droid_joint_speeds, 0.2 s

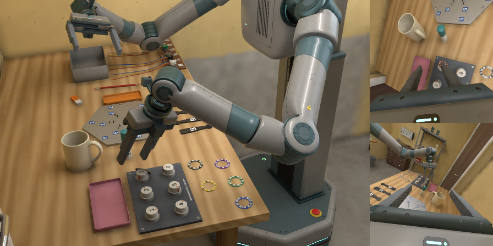R joints 46 25 -16 93 -78 80 -62, 662 -81 253, 8 97 -23, 96 -1 30, 128. L joints 50 44 -32 100 -114 93 -43, 689 306 97, 34 -28 -90, -93 -24 -28, 62. Torso joints 650. Camera 927 1258 840, -32 -77 -55, -91 40 -3

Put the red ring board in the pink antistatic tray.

[-0.01, 0.00, 0.00, 0.00, 0.00, 0.00, -0.01, 0.00, 0.14, -0.05, -0.18, 0.05, -0.06, 0.27, -0.46, 0.51, 0.005]
